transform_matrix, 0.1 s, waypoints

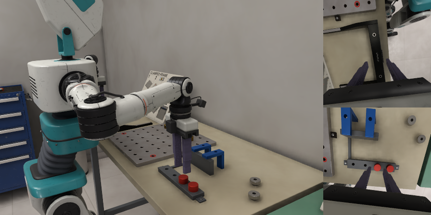R 282 -457 935, 0 0 -100, -11 -99 0, 45. L 280 373 980, 0 0 -100, -100 3 0, 69. Base. Camera -185 -1121 1337, 50 83 -24, 85 -53 -5
right matrix: 0.994 -0.109 -0.001 0.282 -0.109 -0.994 -0.003 -0.457 -0.001 0.003 -1.000 0.935; gripper: 0.045
left matrix: -0.028 -1.000 0.001 0.280 -1.000 0.028 -0.005 0.373 0.005 -0.002 -1.000 0.980; gripper: 0.069
base: 0.000 0.000 0.000

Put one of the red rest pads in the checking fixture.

right matrix: 0.994 -0.109 -0.001 0.283 -0.109 -0.994 -0.003 -0.460 -0.001 0.003 -1.000 0.898
